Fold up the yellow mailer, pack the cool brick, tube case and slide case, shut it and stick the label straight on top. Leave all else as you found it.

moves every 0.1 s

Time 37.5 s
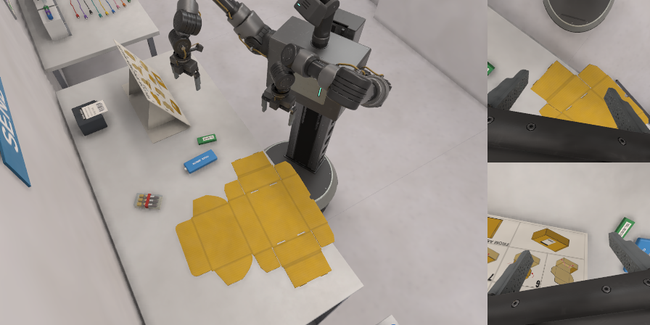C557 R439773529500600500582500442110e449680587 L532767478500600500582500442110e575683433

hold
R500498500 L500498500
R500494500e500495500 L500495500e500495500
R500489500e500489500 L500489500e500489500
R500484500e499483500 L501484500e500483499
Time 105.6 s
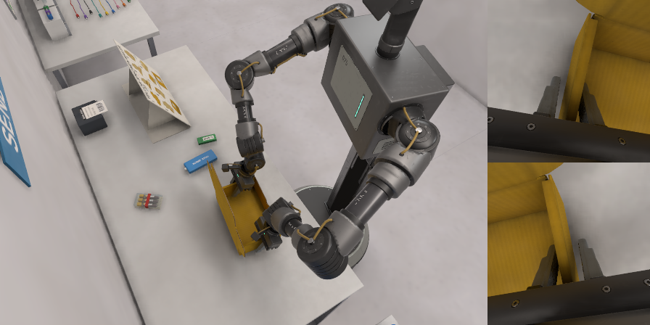C557 R488817421461591484461500592035e496716479 L511817364462591484461500592033e549715324

L499501501
hold
hold
hold
R499483500 L499483500
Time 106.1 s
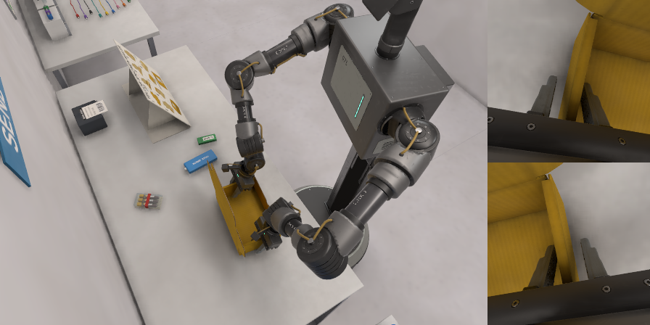C557 R488817421461591484461500592035e496716479 L511817364462591484462500592035e549715324

R499465500 L499466500
R499455500500500500500 L500457500
R498457502500500499540 L502457500501498500500
R490465512502498498540 L506463495507492500500e508471485
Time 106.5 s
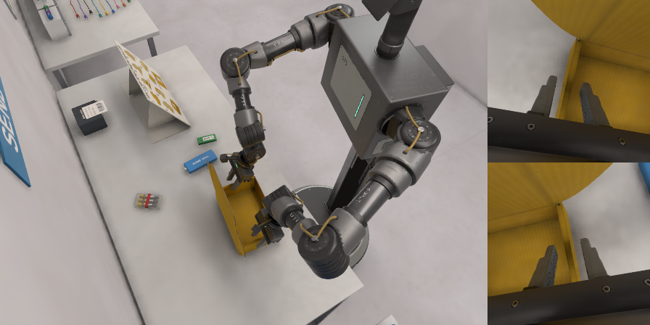C557 R487802421462591483461501592035e492706481 L511802364461591485461499592035e548706321

R481476524503496496540 L511472489514485499500
R472488535504494494537 L517484484521478498500
R468497542504493493500e487485546 L521492481525473496500
R466500545504493493500e490486545 L522495480527470495500
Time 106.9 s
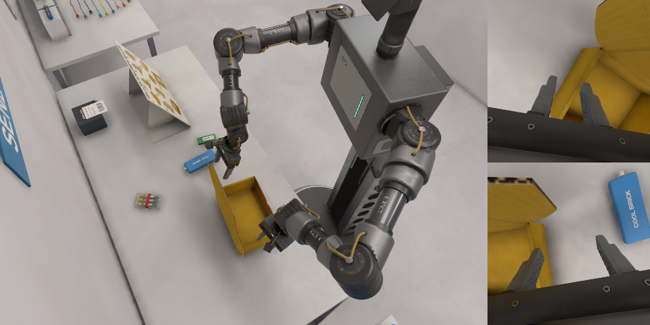C557 R475795436471595486453499588082e487698495 L518794357467594501432475569035e564700308

R465500546504493493500 L523495480528469493500
R465501545504493493500 L523495480527470491500
R466501545503493493500 L522495479526470489500
R469500541503493493500 L522495479526470487500
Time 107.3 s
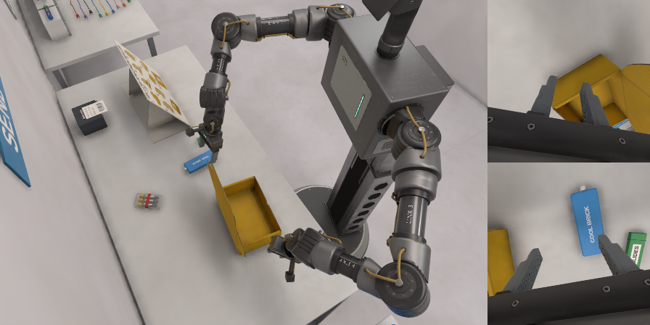C557 R463796452480597488445499584082e485694511 L527792350473594522410467528035e587698298

R474500534503494494500 L522495479525471486500
R485500519 L522495480523472484500
L520495481521475484500
R500500501 L513497488513485490500
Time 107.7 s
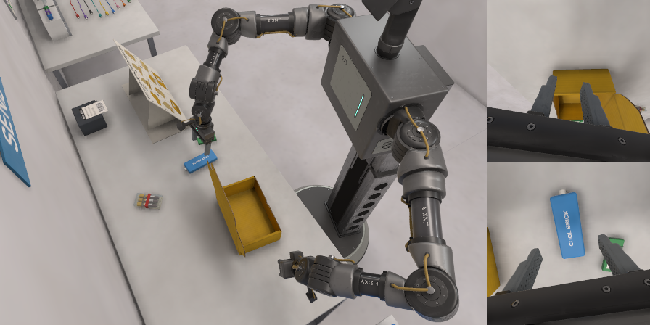C557 R455796462486599490441500581082e485693516 L536790341480587544403489478035e601698295

R500500500 L505499495505494496500
hold
hold
hold
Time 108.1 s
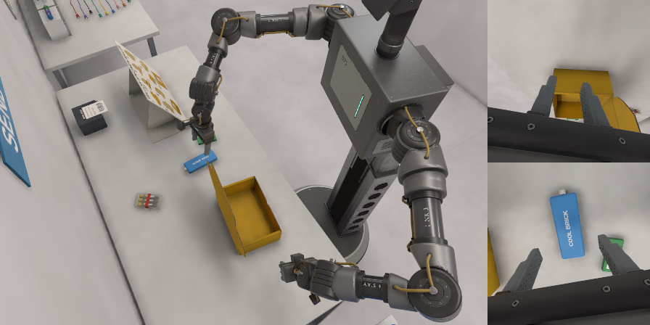C557 R455796462486599490441500581082e485693516 L537789341480587546403491476035e603698295

hold
hold
R501499499
hold
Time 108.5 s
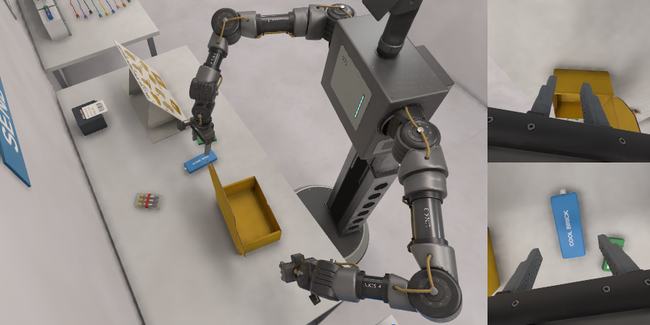C557 R456796461486599490441500581082e485693516 L537790340480587546403491476035e603698295

R500500500
hold
hold
hold
R498521498500502500500
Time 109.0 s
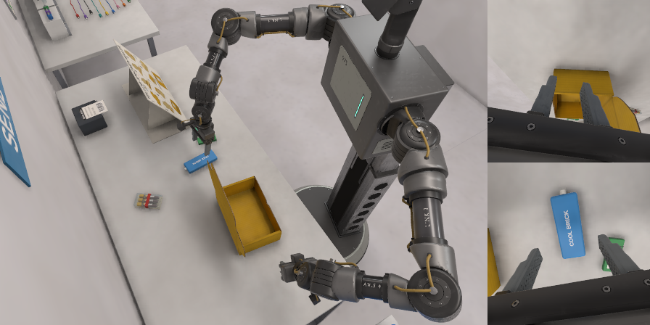C557 R456796461486599490441500581082e485693516 L537789340480587546403491476035e603698295

R496542496500503500500
R495551496500503500500
R494546496
R495537497500502501500
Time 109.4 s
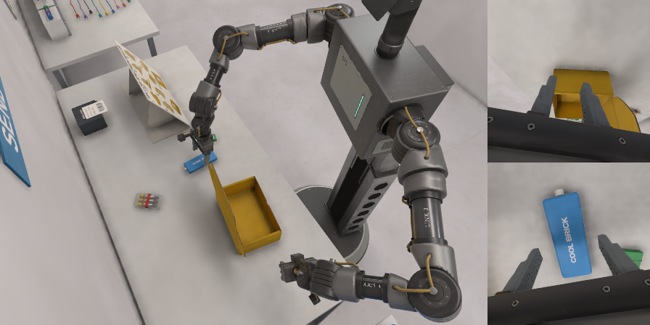C557 R454811460486599490444500583082e487707509 L537790340480587546403491476035e603698295

R497528497
R499516498
hold
hold
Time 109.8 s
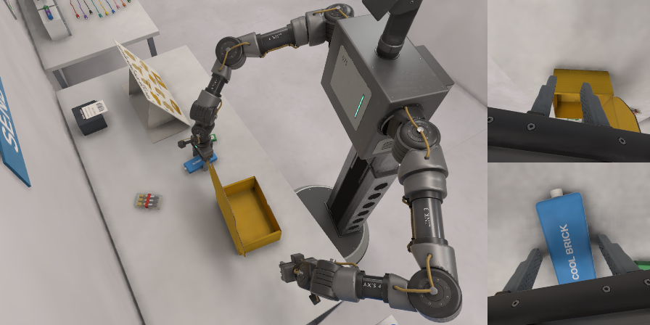C557 R453821459485598491445500584082e488713506 L537789340480587546403490476035e603697295

R500500501499500500460
R500500501499500500460
R500500500500500500460
R500500500500499500460
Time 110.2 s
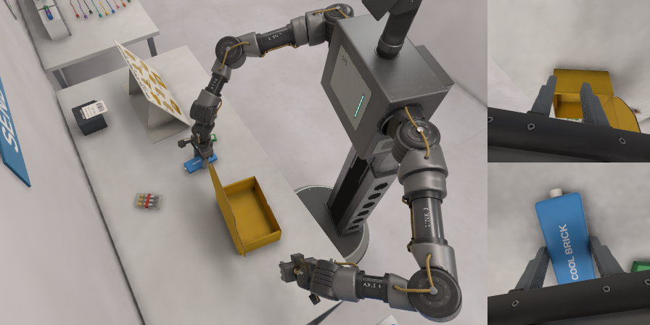C557 R453821459485598490445500584056e488713506 L537789340480587546403491476035e603698295

R500500500500499500460
R500500501500500500490
R500500500500500500490
R500500500500500500490
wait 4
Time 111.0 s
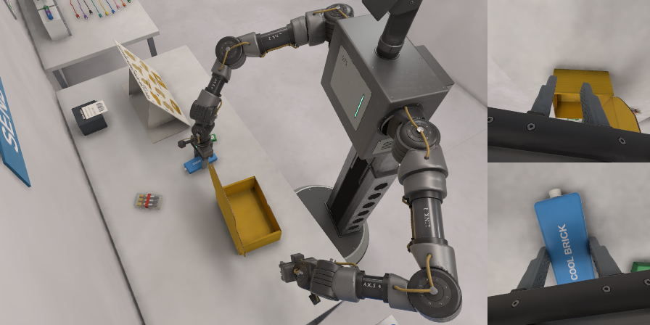C557 R453821459485598490445500583055e488713506 L537790340480587546403491476035e603698295

R503481502e495482507
R506462504
R506450506500501500500
R508451505500499499500
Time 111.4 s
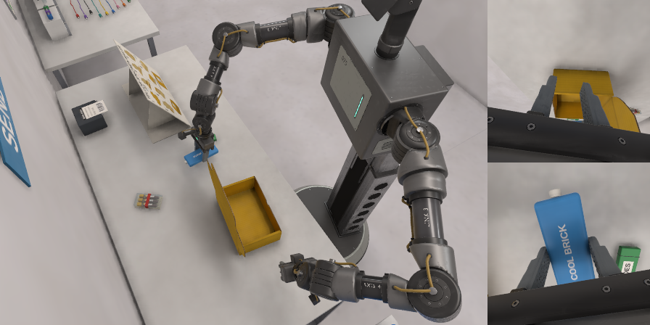C557 R455807460485598490445500583055e486703512 L537790340480587546403491476035e603698295

R509456505500490499500
R511464504500479499500
R513477503500468499500
R516488501499462499500
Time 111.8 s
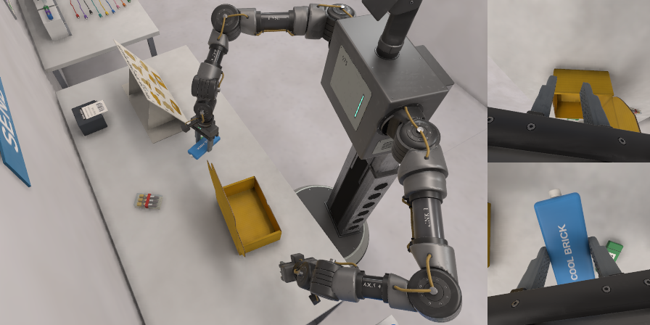C557 R459795462489599487425501566055e485691519 L537790340480587546403491476035e603698295

R523493499499460498500
R531491496498460498500e501484503
R541489492498466498500
R549487489497474498500
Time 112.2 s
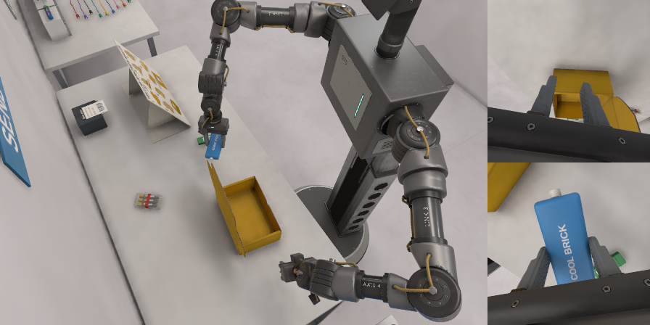C557 R474791460501598481401504512055e485685521 L537789340480587546403491476035e603697295

R554487487497486497500
R553487485496496497500
R552489484497503497500
R549490483497506498500e500498489
